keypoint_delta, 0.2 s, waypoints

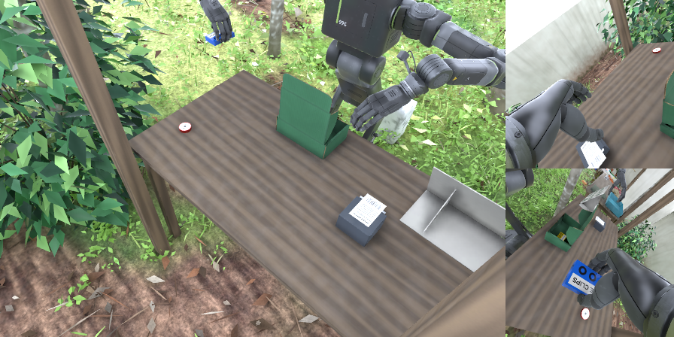R -126 734 1279, 0 100 0, 68 0 -73, 53, tips 15 10 124, 20 78 125, 4 79 125, -12 79 121, -27 75 109. L 339 744 802, -25 97 5, 91 21 36, 72, tips 15 -3 124, 21 -90 125, 4 -90 125, -12 -91 122, -27 -93 108. Base. Camera 1898, -1 77 64, 100 1 0

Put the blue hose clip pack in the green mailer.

R543482476517500496482500506t500516499i501492498m500496499r500497500l500500500 L500500500500500500501500500t500500500i500500500m500500500r500500500l499501500 B500500500
